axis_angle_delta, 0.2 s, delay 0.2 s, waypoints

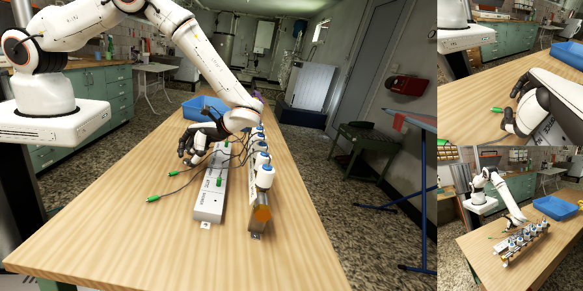R 504 -58 45, -43 -18 -89, -38 92 0, 15, tips 24 41 154, 25 92 156, 9 62 105, -14 57 94, -31 55 84. Base. Camera 538 -714 421, 12 90 -42, 99 -7 12

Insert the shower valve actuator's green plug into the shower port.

position: -0.6 -0.6 -1.1; rotation: 0.00 0.01 1.00 4.0; gripper: 1.4; thumb: 0.0 0.0 0.0; index: -0.1 0.0 0.0; middle: 0.0 0.0 0.0; ring: 0.0 0.0 0.0; little: 0.1 0.0 0.0
base: 0.0 0.0 0.0
